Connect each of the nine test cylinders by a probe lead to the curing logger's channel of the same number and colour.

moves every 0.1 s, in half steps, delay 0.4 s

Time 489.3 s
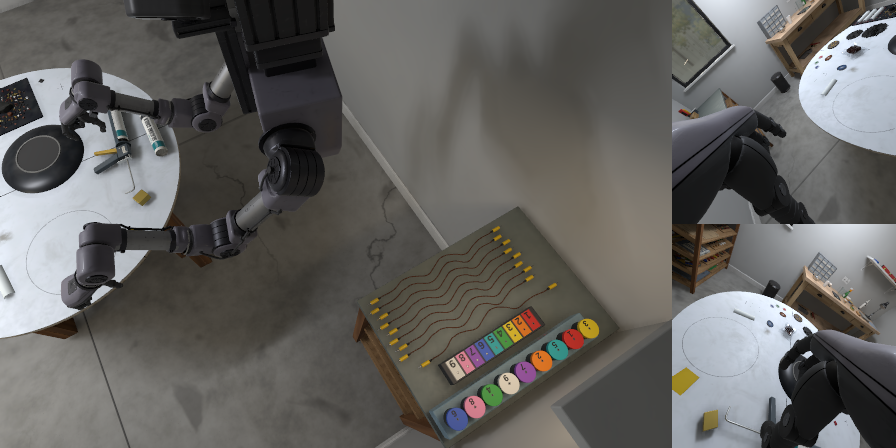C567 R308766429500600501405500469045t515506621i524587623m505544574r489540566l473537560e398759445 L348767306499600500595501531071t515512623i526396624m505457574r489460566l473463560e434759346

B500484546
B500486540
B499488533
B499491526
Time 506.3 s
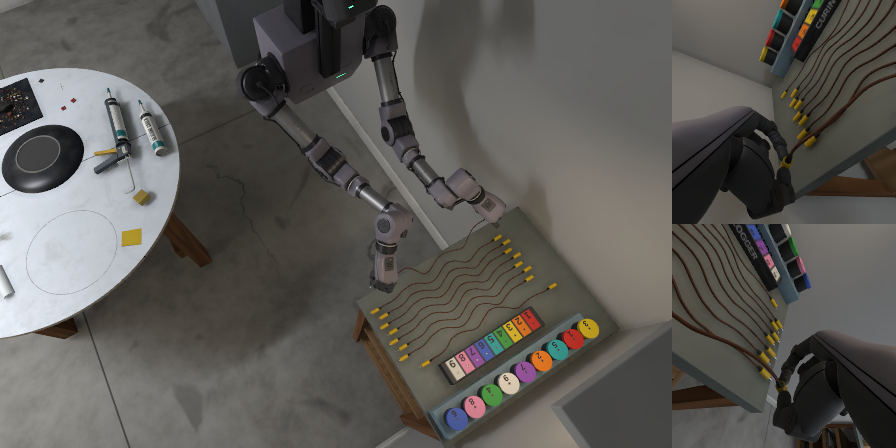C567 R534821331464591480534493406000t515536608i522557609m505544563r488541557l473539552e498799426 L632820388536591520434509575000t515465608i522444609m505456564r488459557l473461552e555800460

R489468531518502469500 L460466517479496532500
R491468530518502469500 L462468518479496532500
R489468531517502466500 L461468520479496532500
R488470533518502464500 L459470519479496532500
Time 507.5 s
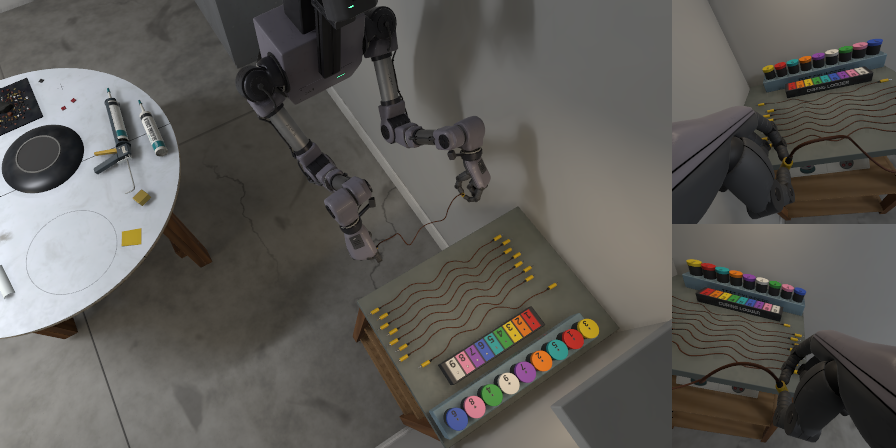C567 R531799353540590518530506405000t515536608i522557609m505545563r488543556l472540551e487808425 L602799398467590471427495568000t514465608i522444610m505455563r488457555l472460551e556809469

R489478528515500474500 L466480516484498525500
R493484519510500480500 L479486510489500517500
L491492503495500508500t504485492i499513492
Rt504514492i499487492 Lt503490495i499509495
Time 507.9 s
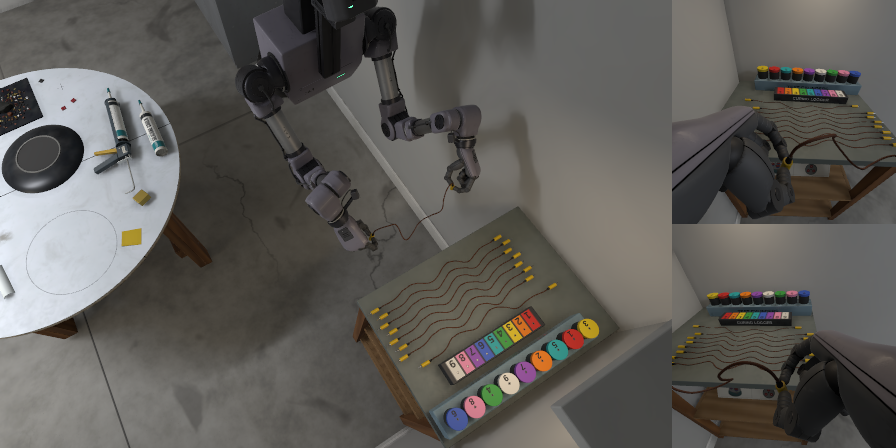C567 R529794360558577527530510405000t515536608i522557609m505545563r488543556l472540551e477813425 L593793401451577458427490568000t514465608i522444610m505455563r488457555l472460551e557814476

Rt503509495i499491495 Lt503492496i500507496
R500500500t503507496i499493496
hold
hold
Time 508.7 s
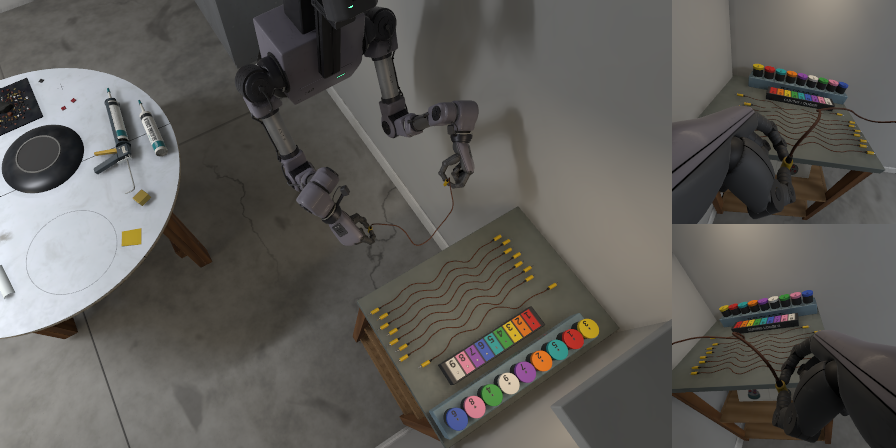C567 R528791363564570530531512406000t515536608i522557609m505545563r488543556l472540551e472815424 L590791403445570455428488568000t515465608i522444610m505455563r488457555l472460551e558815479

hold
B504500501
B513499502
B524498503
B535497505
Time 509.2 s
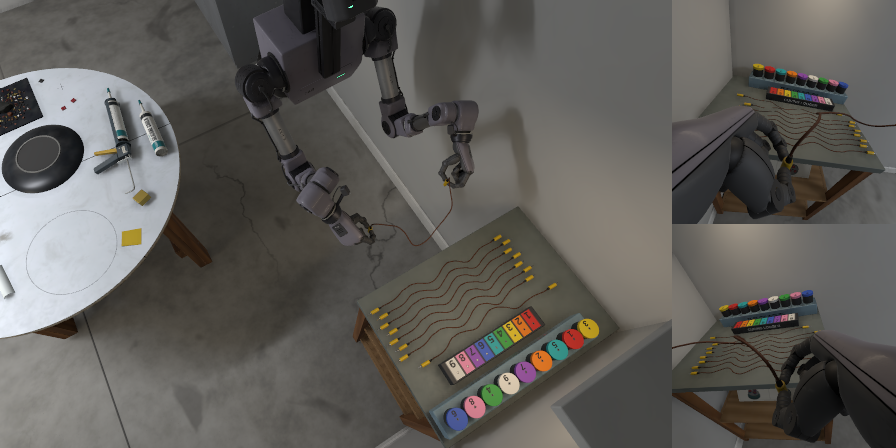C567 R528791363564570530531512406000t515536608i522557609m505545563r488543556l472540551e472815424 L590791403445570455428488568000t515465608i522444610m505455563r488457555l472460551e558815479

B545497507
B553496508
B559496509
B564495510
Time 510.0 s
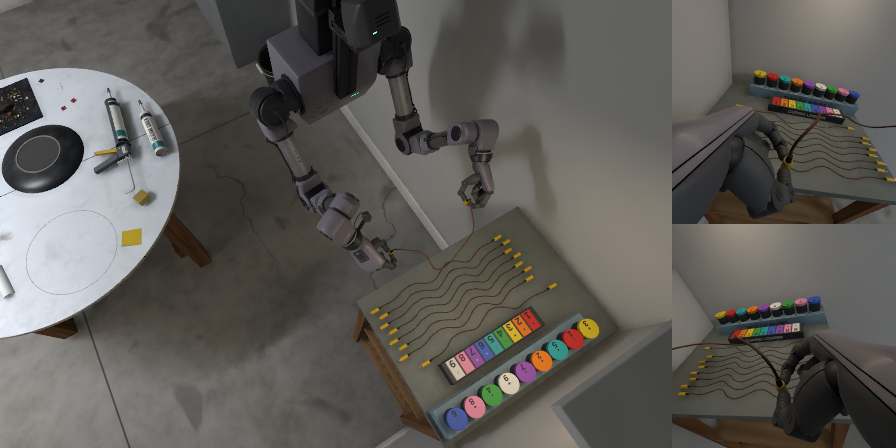C567 R547791339563570532534512407000t515536608i522557609m505545563r488543556l472540551e491816395 L607791380447570453425488565000t515465608i522444610m505455563r488457555l472460551e575815453

B560496509
B554496509
B547496507
B537497506
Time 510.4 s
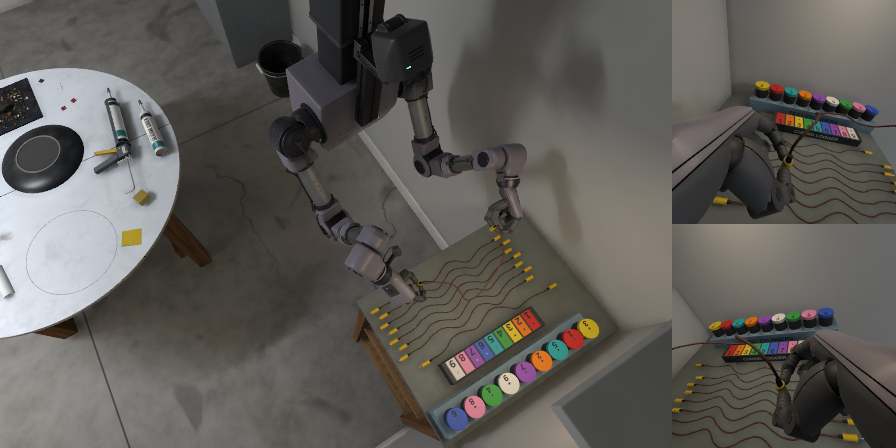C567 R569791313562570535538512408000t515536608i522557609m505545563r488543556l472540551e508815370 L628791356449570451423488563000t515465608i522444610m505455563r488457555l472460551e591815431

B526498504
B516499503
hold
hold
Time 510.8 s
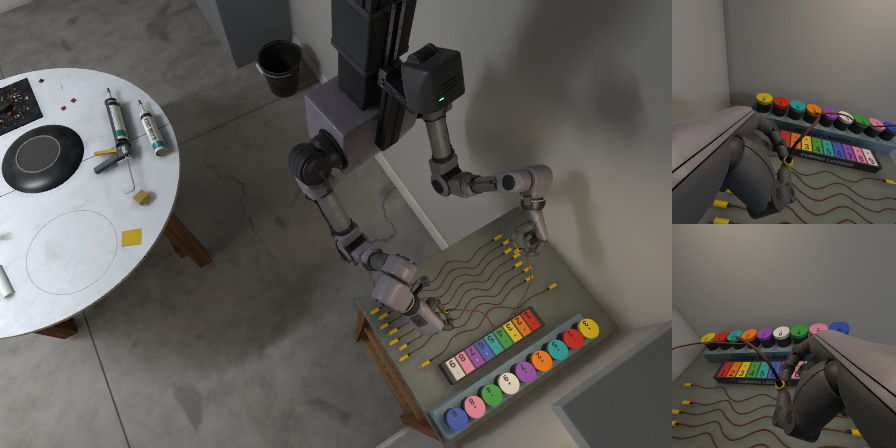C567 R582791297562570536540512409000t515536608i522557609m505545562r488543556l472540551e521815352 L640791342450570450422488561000t515465608i522444610m505455563r488457555l472460551e602815415

hold
hold
hold
hold
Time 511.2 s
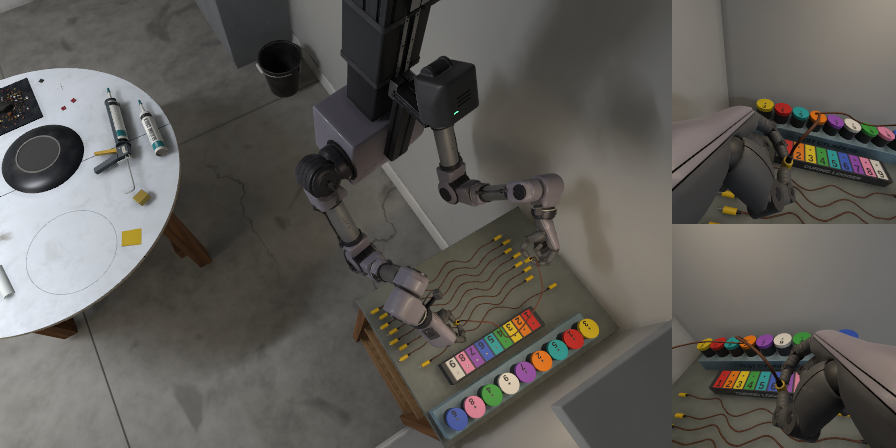C567 R586791293561570536540512409000t515536608i522557609m505545563r488543556l472540551e524815349 L644791338450570450421488561000t515465608i522444610m505455563r488457555l472460551e605815412

hold
hold
hold
L514512466500498500500
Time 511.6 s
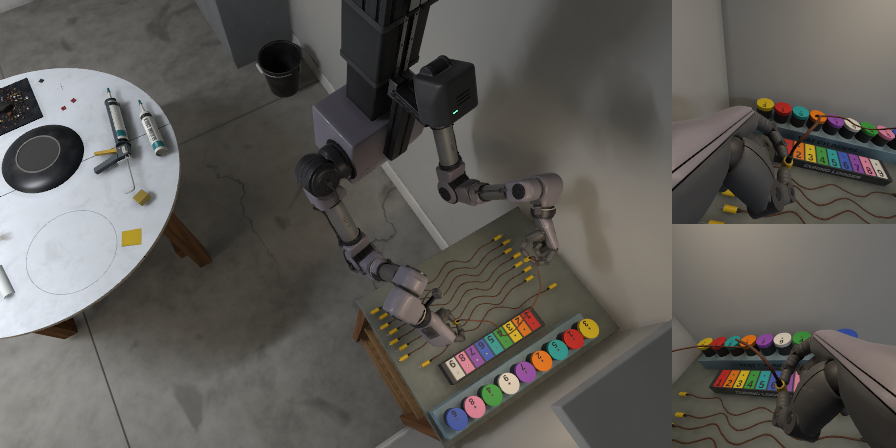C567 R586791294561570536540512409000t515536608i522557609m505545563r488543556l472540551e524815349 L643791339450570450421488561000t515465608i522444610m505455563r488457555l472460551e604815412

L530524429
L537534407497496500500t502491496i499508496
L538538406t502490495i499509495
L536546406498494499500t503488494i499511494
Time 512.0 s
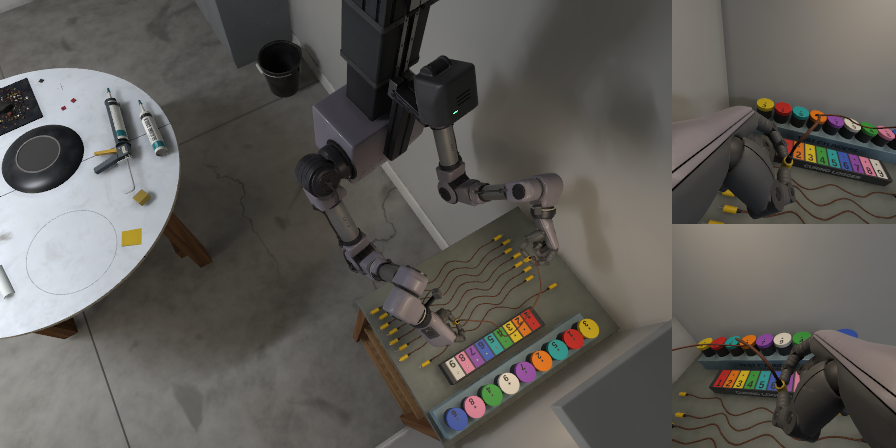C567 R586791294561570536540512409000t515536608i522557609m505545563r488543556l472540551e524815349 L645792337450570449421488560000t515465608i522444610m505455563r488457555l472460551e604815411

L534552405498492499500t503486493i499512493
L527564414498492499500t504485492i499514492
L518576428498494499500t504483490i499515490
L508580451
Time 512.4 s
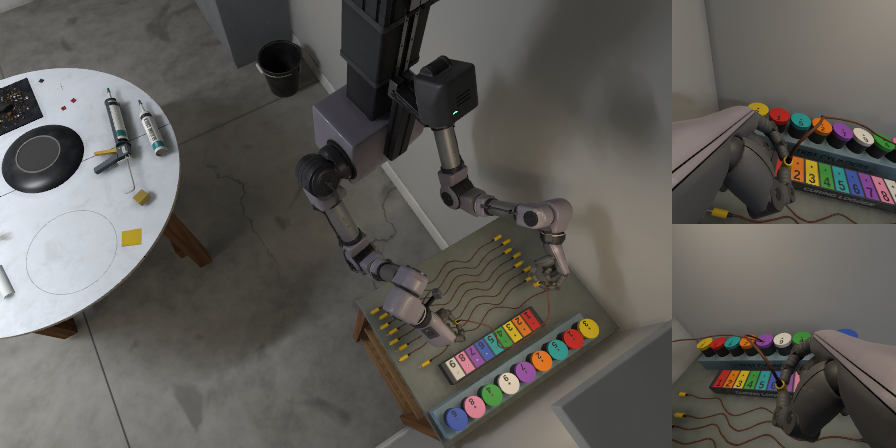C567 R586791294561570536540512409000t515536608i522557609m505545563r488543556l472540551e524815349 L652800317451570448420488559000t515465608i522444610m505455563r488457555l472460551e605809402

L498568473
L496546489
Lt504485492i499513491
Lt503490495i499509495
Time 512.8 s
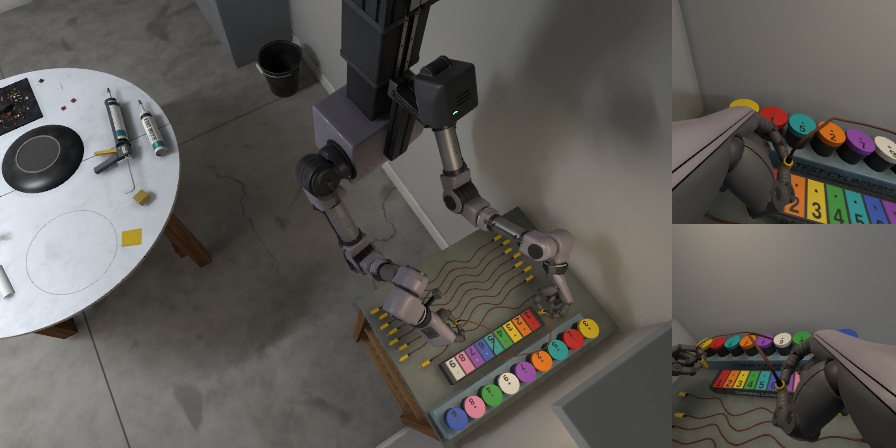C567 R586791293561570536540512409000t515536608i522557609m505545562r488543556l472540551e524815349 L657815302453570446418488556000t515464608i522444610m505455563r488457555l472460551e605804397

Lt503492496i500507496
L500500500500498500500
hold
hold
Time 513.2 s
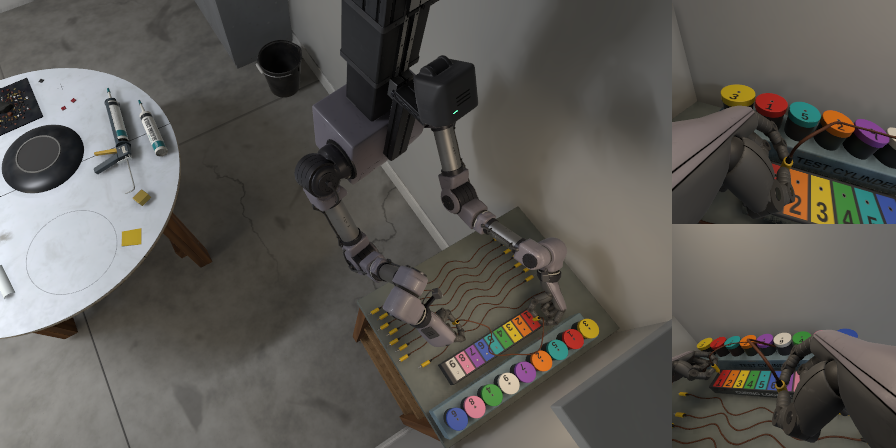C567 R586791293561570536540512409000t515536608i522557609m505545563r488543556l472540551e524815349 L656821300453570445418488556000t515465608i522444610m505455563r488457555l472460551e604805398

hold
L492506491
L482512481
L477514477497500500500
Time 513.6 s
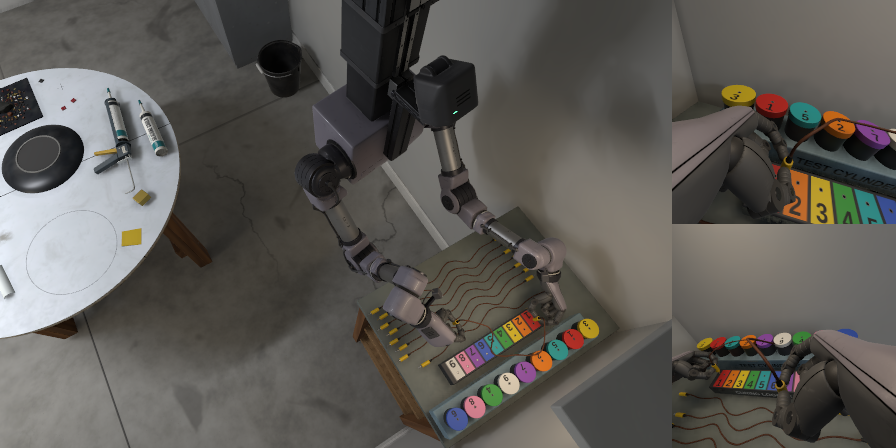C567 R586791293561570536540512409000t515536608i522557609m505545563r488543556l472540551e524815349 L656821300454570445417488555000t515465608i522444610m505455563r488457555l472460551e603805398

L479512478
L485514483
L491512488500498500500
L497512495
L498510499
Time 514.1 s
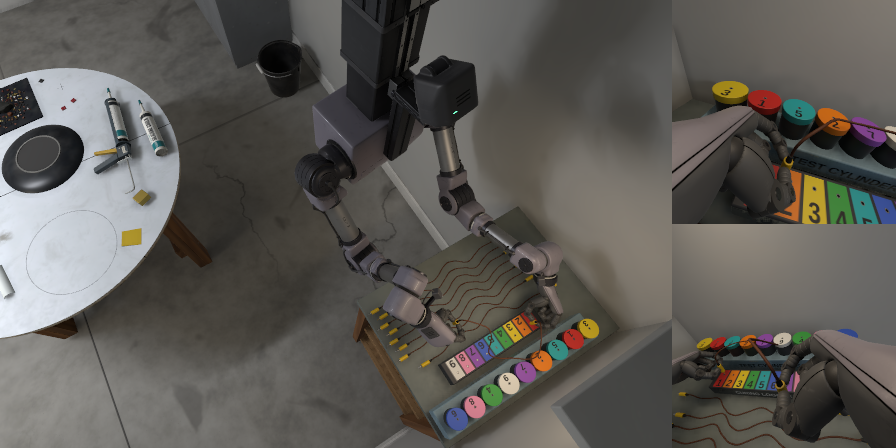C567 R586791293561570536540512409000t515536608i522557609m505545562r488543556l472540551e524815349 L653823297453569444417489555000t515465608i522444610m505455563r488457555l472460551e600805396

L499508502
L500508500
L500508500
hold
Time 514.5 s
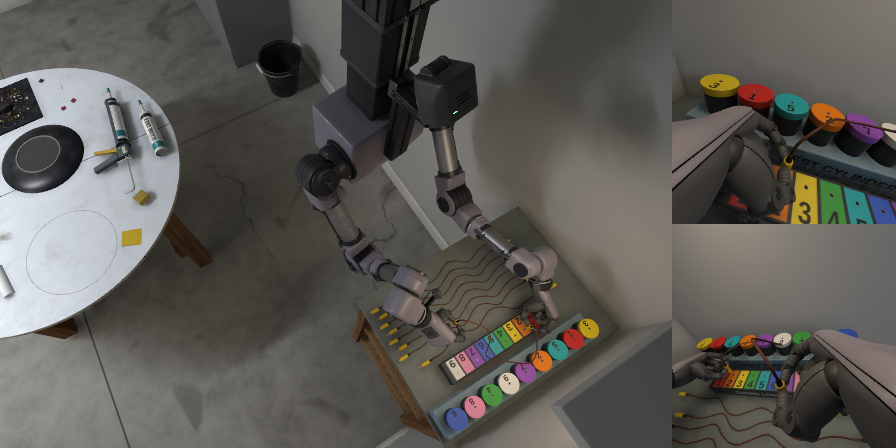C567 R586791293561570536540512409000t515536608i522557609m505545563r488543556l472540551e524815349 L651826294454569444417489555000t515465608i522444610m505455563r488457555l472460551e599805395

L499504502
hold
hold
hold
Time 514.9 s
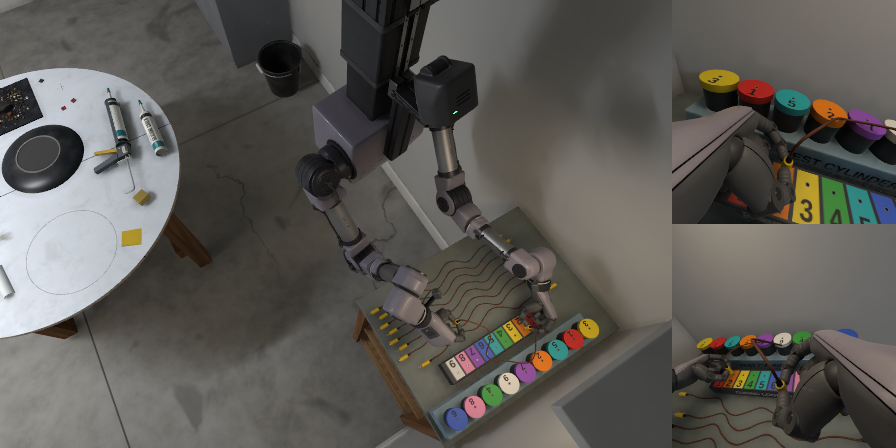C567 R586791293561570536540512409000t515536608i522557609m505545562r488543556l472540551e524815349 L651827294454569444417489555000t515465608i522444610m505455563r488457555l472460551e599805396

hold
L499502502
L499504502
L499506502
L498506503t502490495i499509495
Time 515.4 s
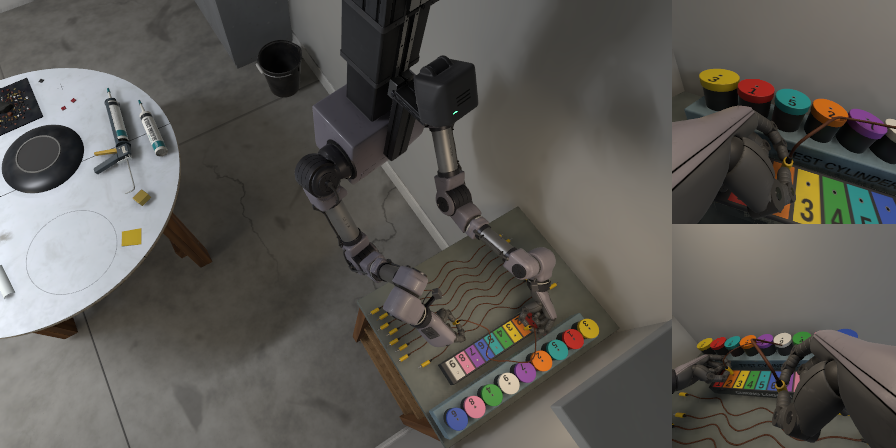C567 R586791293561570536540512409000t515536608i522557609m505545563r488543556l472540551e524815349 L651827295454569444417489555000t515465608i522444610m505455563r488457555l472460551e599805396

Lt502489494i499510494
Lt503487493i499512493
L499504502t503486492i499513492
Lt504484492i499515491
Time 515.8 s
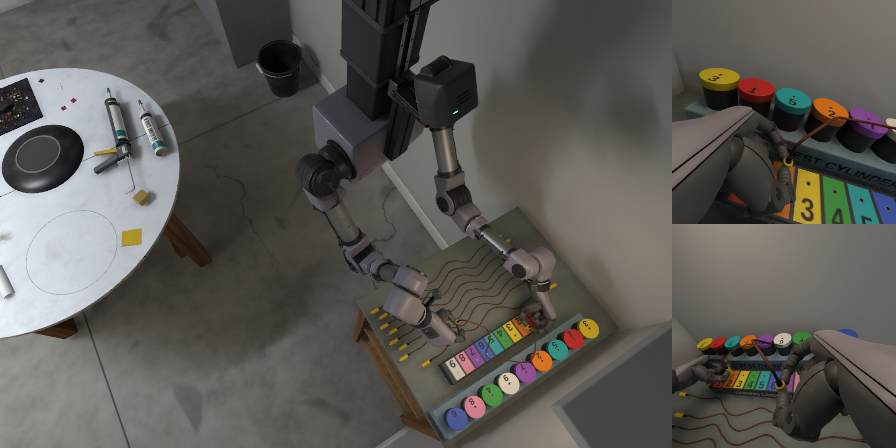C567 R586791293561570536540512409000t515536608i522557609m505545563r488543556l472540551e524815349 L651828295454569444417489555000t515465608i522444610m505455563r488457555l472460551e599805396

Lt504480489i498518488
Lt505475483i498523482
Lt505474482i498524481
Lt506473482i498525480
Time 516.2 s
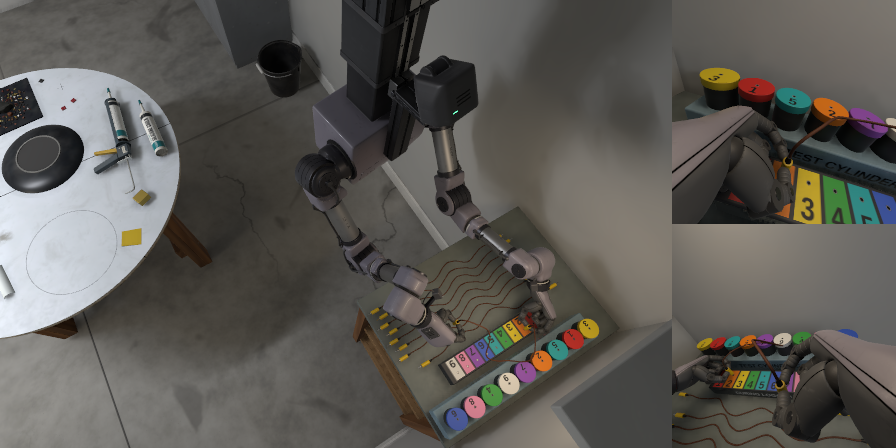C567 R586791293561570536540512409000t515536608i522557609m505545563r488543556l472540551e524815349 L651828295454569444417489555000t515464608i522444610m505455563r488457555l472460551e599806396

L500504500
L500506500
L499510502
hold
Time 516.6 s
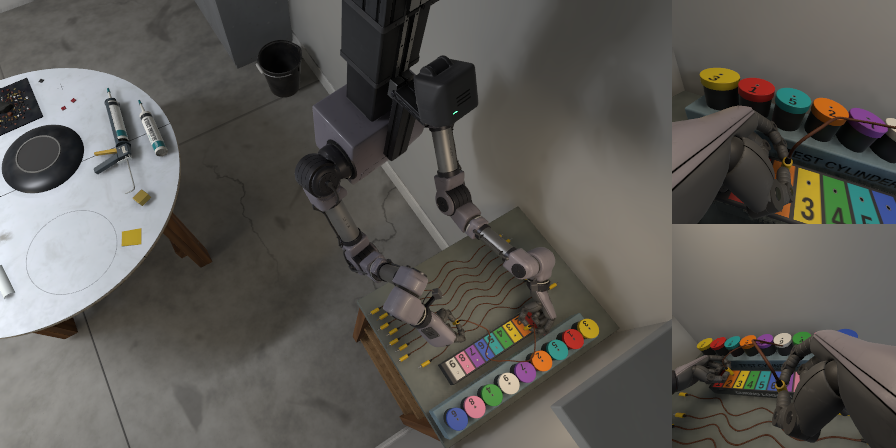C567 R586791293561570536540512409000t515536608i522557609m505545562r488543556l472540551e524815349 L651828295454569444417489555000t514464608i522443610m505455563r488457555l472460551e599806396

L499510502
L499510502
L499512502
L498512503
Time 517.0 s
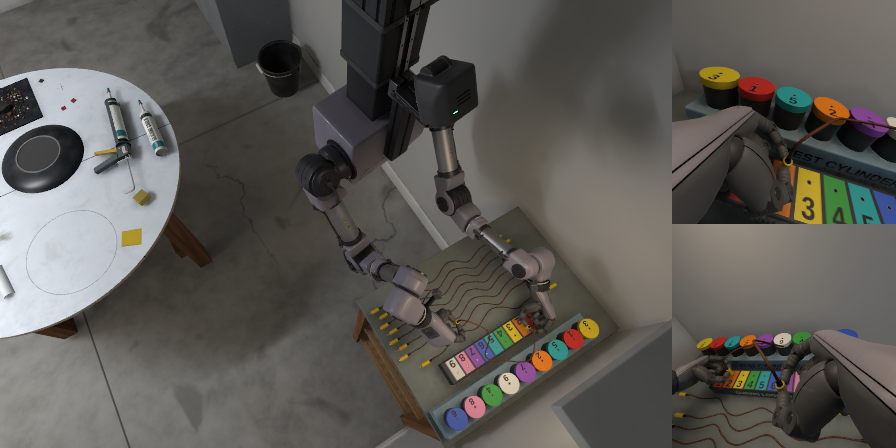C567 R586791293561570536540512409000t515536608i522557609m505545563r488543556l472540551e524815349 L651828295454569444417489555000t515464608i522443610m505455563r488457555l472460551e599806396

L498514503
L496516505
L496518505
L495520506
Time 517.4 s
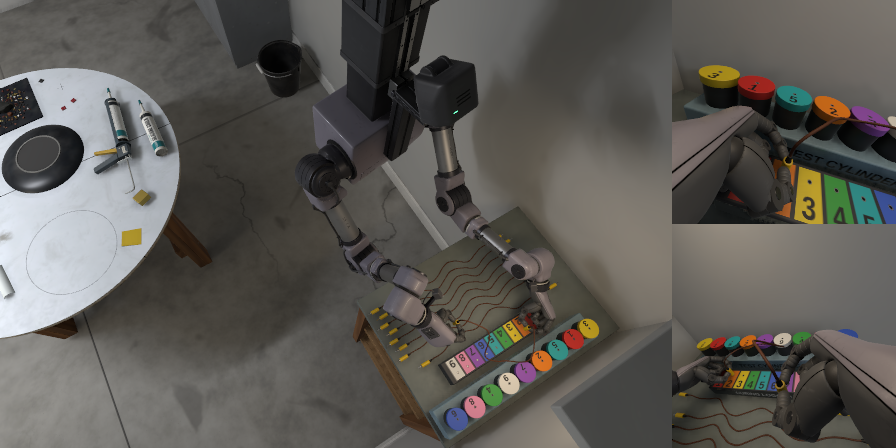C567 R586791293561570536540512409000t515536608i522557609m505545563r488543556l472540551e524815349 L651829295454569444417489555000t515464608i522443610m505455563r488457555l472460551e599806396

L495522506
L495522506
L495518506
hold
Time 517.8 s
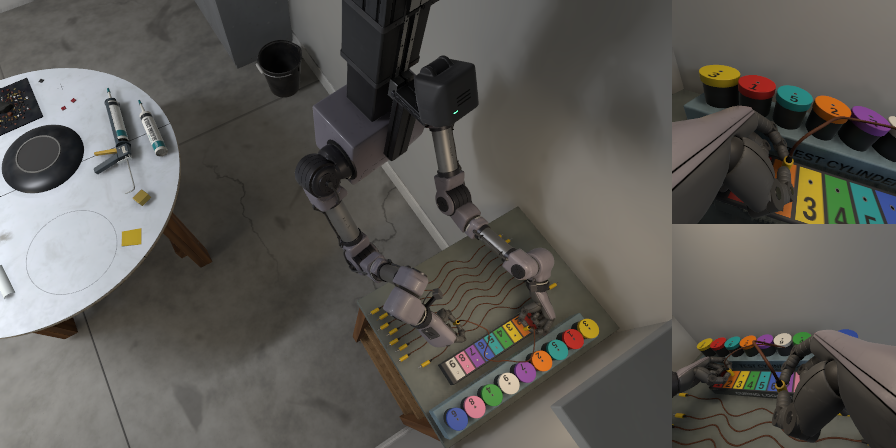C567 R586791293561570536540512409000t515536608i522557609m505545563r488543556l472540551e524815349 L651829295454568443417490555000t515464608i522443610m505455563r488457555l472460551e599806397

hold
L496516505
L496514505
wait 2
L499506502t503485492i499514491
L500500500t500499500i500501500
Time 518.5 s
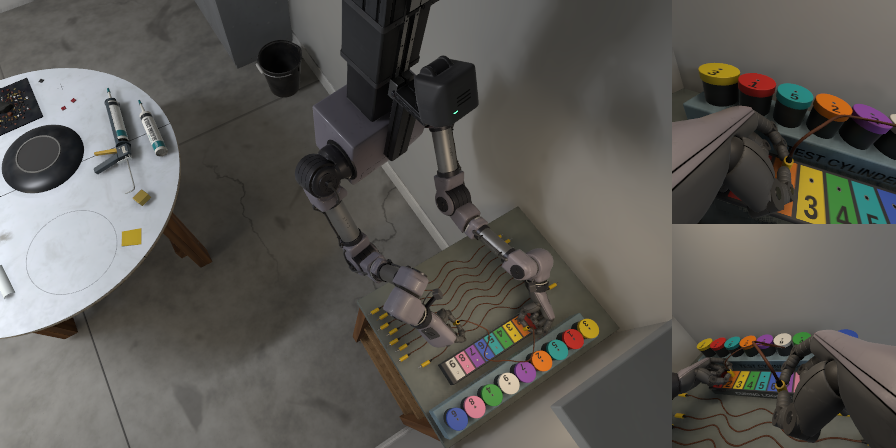C567 R586791293561570536540512409000t515536608i522557609m505545563r488543556l472540551e524815349 L651830295454569444417490555000t515464609i522443610m505455563r488457555l472460550e599806396

L503498500t500501500i500499500
L504496501
L511488511t500501500i500498500
R505500497 L521476524t500502500
R534496483 L527456537t500505500i500495500m500501503r500501503l500501502
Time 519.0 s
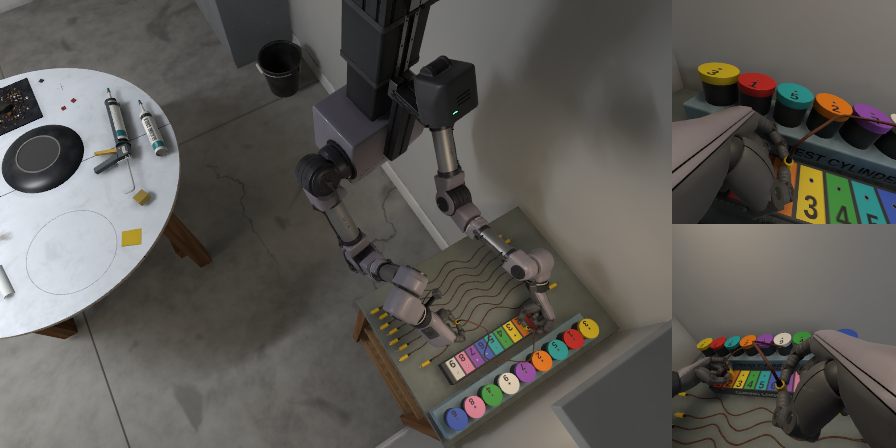C567 R586791293561570536540512409000t515536608i522557609m505545563r488543556l472540551e524816349 L651830295454569444417489555000t515464609i522443611m505455563r488457555l472460551e599805396

R564490467501502498500 L528438542500502500500i501495499m500501507r500501505l500501504
R586486455t502508496 L518426552m500502507r500501506l500501504
R594486452500504497500t502510495i499491496 L505426562500504500500m500500506r500501505l500501505
R594490452t502512494i499490495 L487434569502506501500t501501500m500500505r500501505l500501504
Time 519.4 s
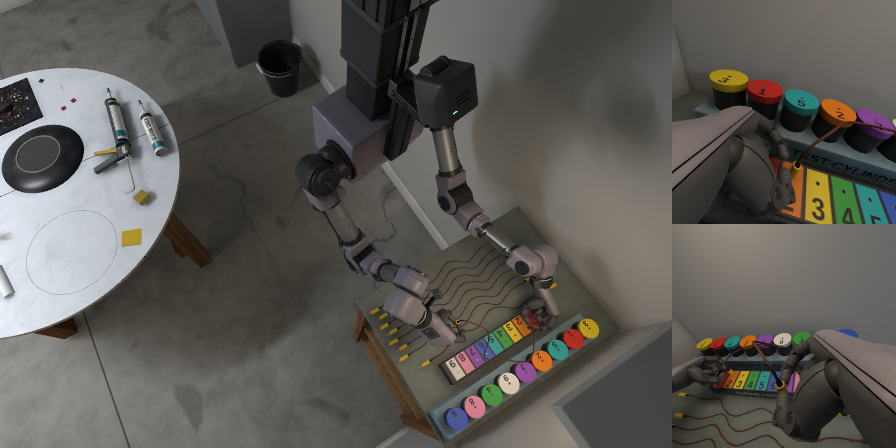C567 R588791292561570536540512409000t515536608i522557609m505545562r488543556l472540551e526814348 L655825299454569444417489554003t515467609i522441610m505456563r488457556l472460551e602807398

R594492454500504500500t503513493i499488493 L479438572503506500500r500501504l500501504
R598494453498506499500t503515492i499487492 L469440575502506501500r500501503
R598498453498506499500t504516491i499486491 L465446574502506501500m500500501
R596506456498506499500 L462450574503506500500
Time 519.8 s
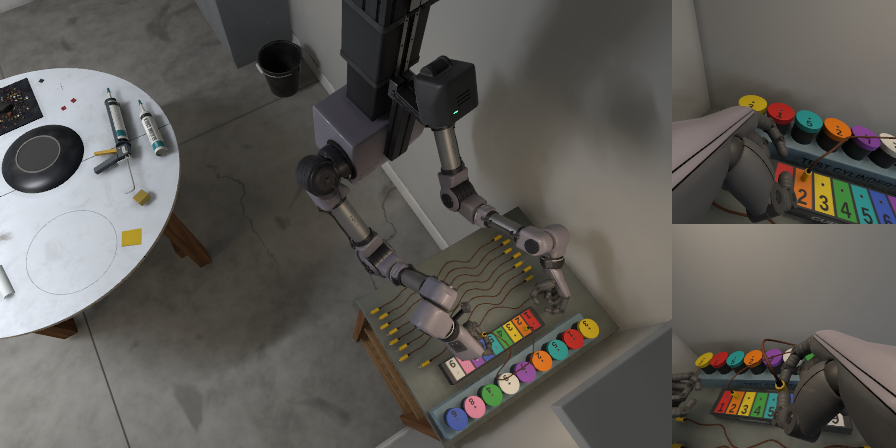C567 R610788281563569536539513409000t515536608i522557610m505545562r488543556l472540551e538804344 L655809314453569445418489556008t515470609i522437609m505457572r489459564l473462557e604809403

R595514457498506499500t504517490i499484490 L460450573
R591534462498508499500 L463458563502504501500
R581552472 L472468549502504501500
R554564486500506500500 L483482528
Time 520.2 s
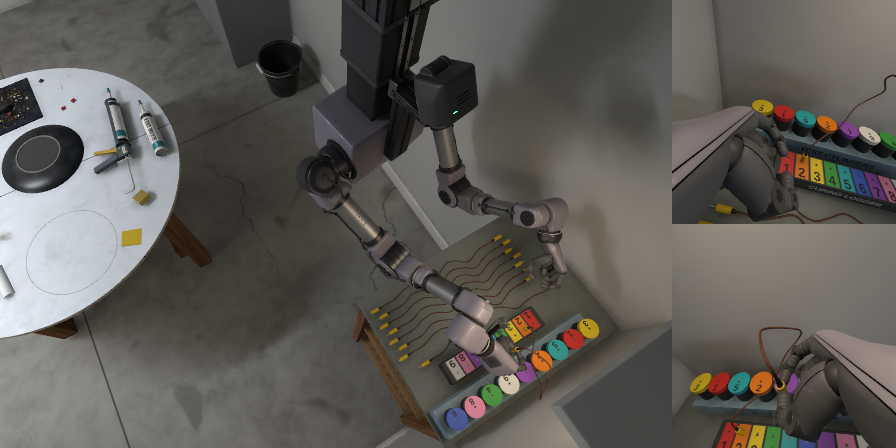C567 R628788273564569535537513408000t515536608i522557610m505545562r488543556l472540551e548790340 L649798328452570447420489558009t516471609i522437609m505457574r489460566l473462559e603813408

R528564497
R507542501
Rt505515492i499486491
Rt504511495i499491495
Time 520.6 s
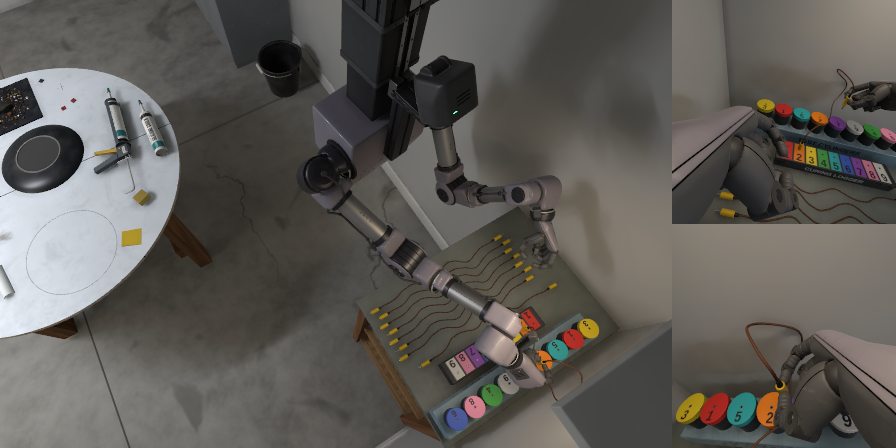C567 R644798267565569533534513407000t514536608i522556610m505545562r488543556l472540551e554778336 L643791338452571448420489559009t516471609i522437609m505457574r489460566l473462559e603815411

Rt504508496i500493496
hold
hold
R513506505498500499500
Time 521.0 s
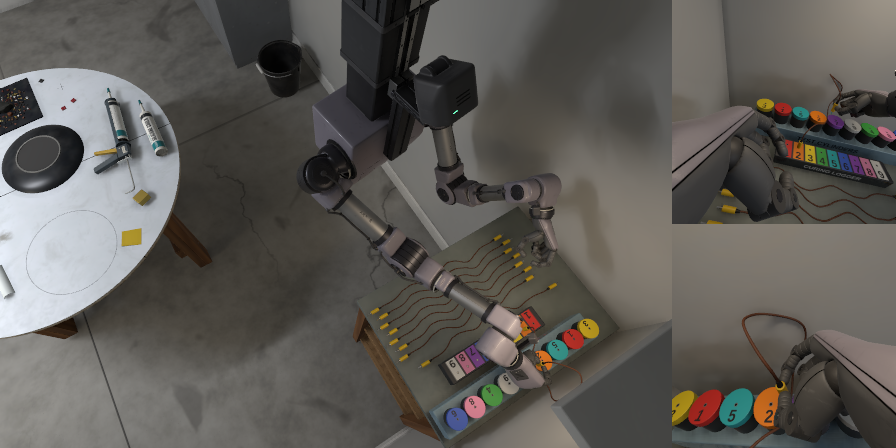C567 R645803267565569532533512406000t514536608i522556610m505545562r488543556l472540551e554779337 L643791338451570449421488560009t516471609i522437609m505457574r489460566l473462559e603815411

R524510511
R530512513500500497500
R529512512498500496500
R521514509
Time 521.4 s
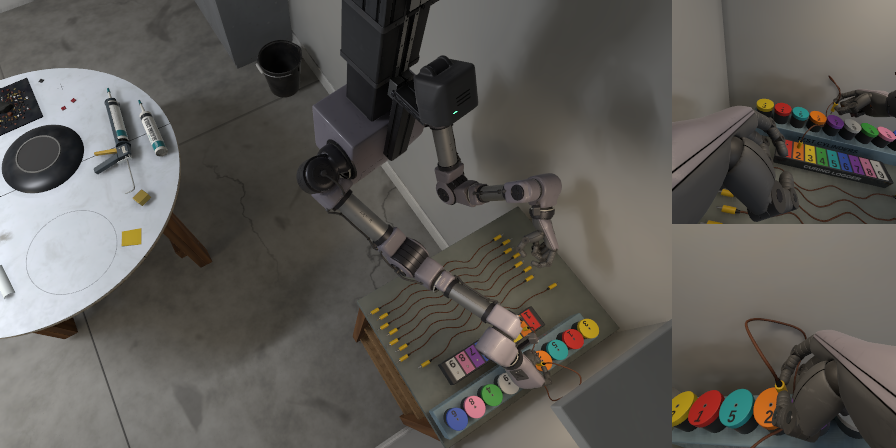C567 R646803267565569532533512406000t516536608i522556610m505545562r488543556l472540551e554779337 L643791338451570449421488560009t516471609i522437609m505457574r489460566l473462559e603815411

R512514507
R506510502
R502508501
R500506500
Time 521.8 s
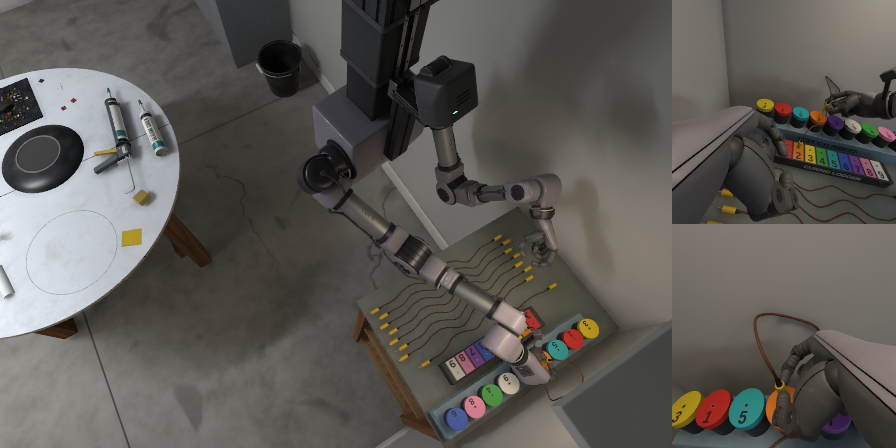C567 R652806270567568531533510406000t516536608i522556610m505545562r488543556l472540551e556776338 L643791338451570449421488560009t516471609i522437609m505457574r489460566l473462559e603815411

R500508500
R500506500
R500506500
hold
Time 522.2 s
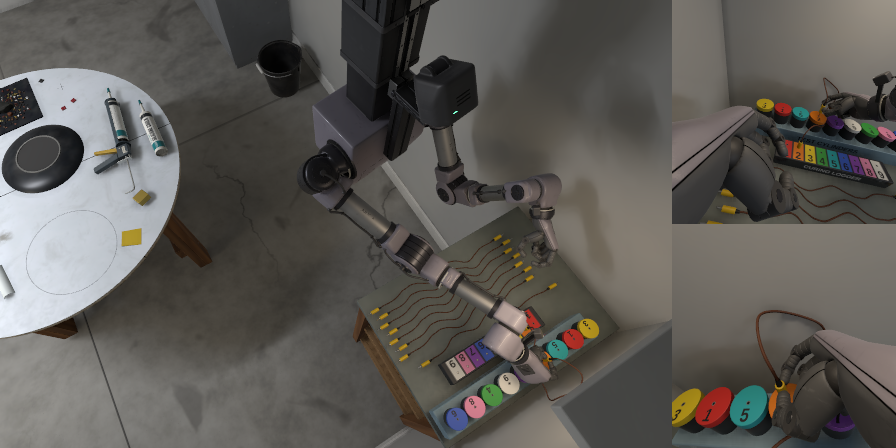C567 R652808270567568531533510406000t516536608i522556610m505545562r488543556l472540551e556776338 L643791338451570449421488560009t516471609i522437609m505457574r489460566l473462559e603815411

hold
hold
hold
hold
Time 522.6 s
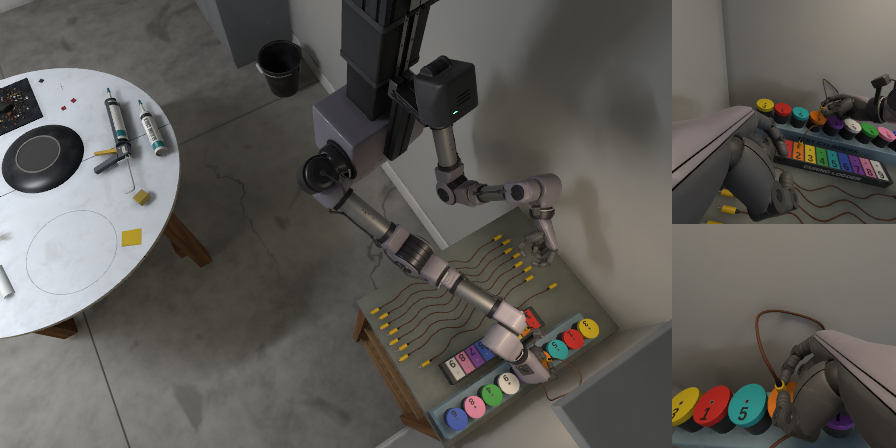C567 R652809270567568531533510406000t516536608i522557610m505545562r488543556l472540551e556776338 L643791338451570449421488560009t516471609i522437609m505457574r489460566l473462559e603815411

R499500502
hold
hold
hold
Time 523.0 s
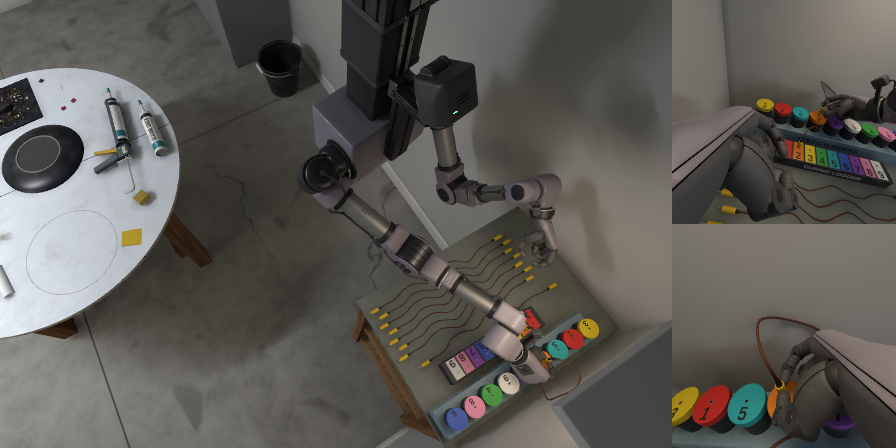C567 R652809270567568531533510406000t516536608i522557610m505545562r488543556l472540551e556776338 L643791338451570449421488560009t516471609i522437609m505457574r489460566l473462559e603815411

hold
hold
hold
hold
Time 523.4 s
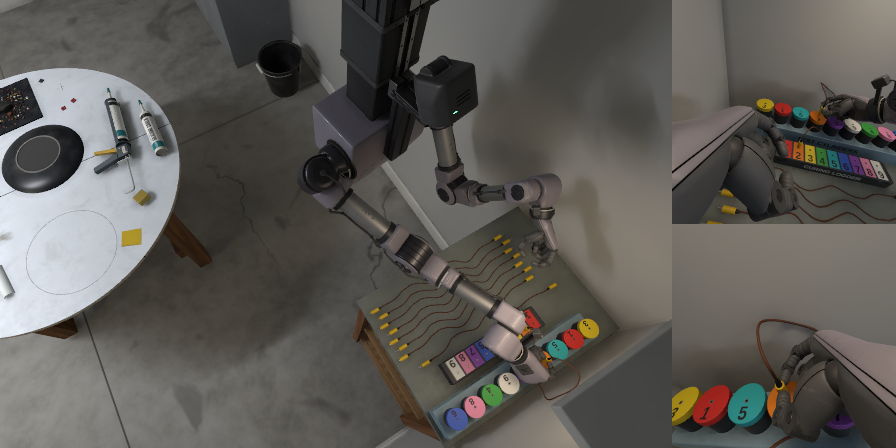C567 R652809270567568531533510406000t516536608i522557610m505545562r488543556l472540551e556776339 L643791338451570449421488560009t516471609i522437609m505457574r489460566l473462559e603815411

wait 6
R499504502
R499506502
R499506502
R499506502t501510496i499491495
Rt501512495i499489494
Rt502513493i499488492
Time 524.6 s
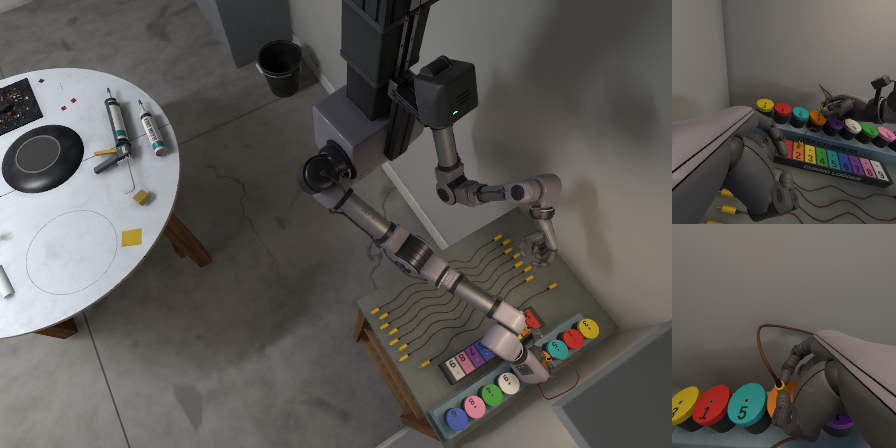C567 R652809270567568531533510406000t516536608i522557610m505545562r488543556l472540551e556777339 L643791338451570449421488560009t516471609i522437609m505457574r489460566l473462559e603815411

Rt503515492i499486491
Rt504516491i499485490
Rt504517491i499484490
hold
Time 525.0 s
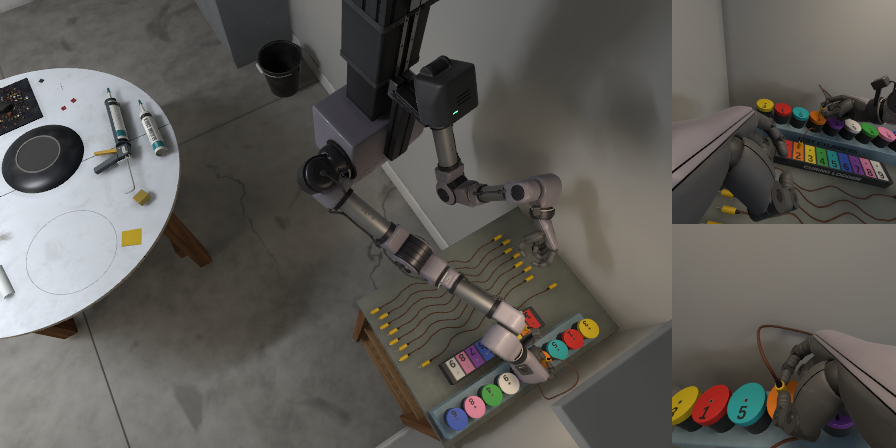C567 R652810270567568531533510406000t515536608i522557610m505545562r488543556l472540551e556777339 L643791338451570449421488560009t516471609i522437609m505457574r489460566l473462559e603815411

Rt504520488i498482487
Rt505526483i498477482
Rt506526482i498476481
R499506502t506527482
Ri498475480
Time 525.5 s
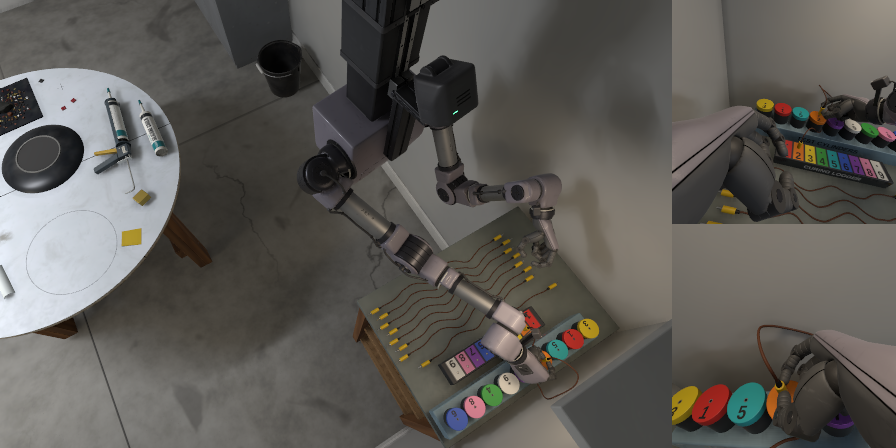C567 R652810270567568531533510406000t515536609i522557610m505545562r488543556l472540551e556777339 L643791338451570449421488560009t516471609i522437609m505457574r489460566l473462559e603815411

R499510502
R498512503
R498514503
R498516503
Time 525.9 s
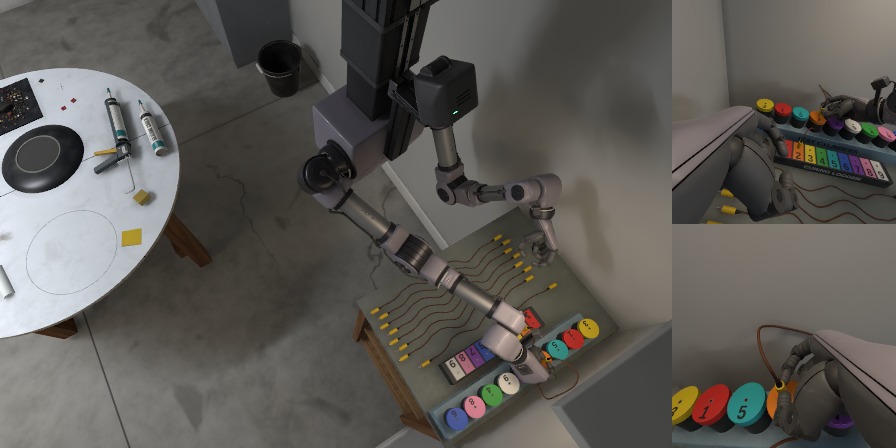C567 R652810270567568531533510406000t515536609i522557610m505545562r488543556l472540551e556777339 L643791338451570449421488560009t516471609i522437609m505457574r489460566l473462559e603815411

R498516503
R498514503
R498518503
R498520503
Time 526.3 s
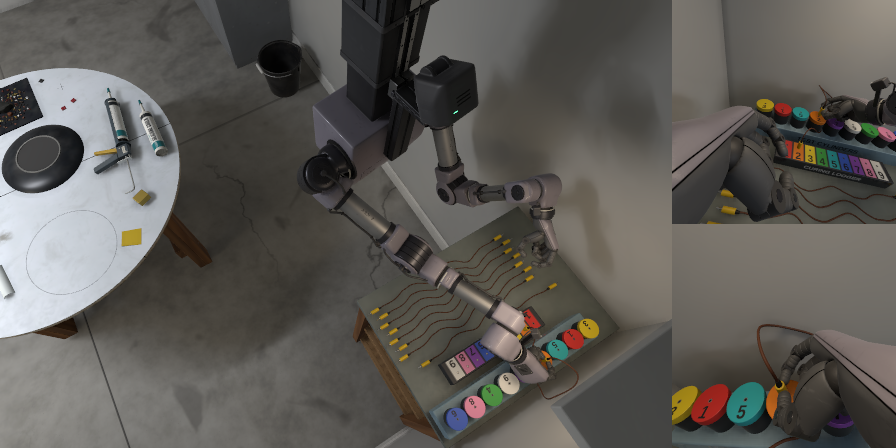C567 R652810270567568531533510406000t515536609i522557610m505545562r488543556l472540551e556777339 L643791338451570449421488560009t516471609i522437609m505457574r489460566l473462559e603815411

R496522505
R495524506
R495526506
R495526506
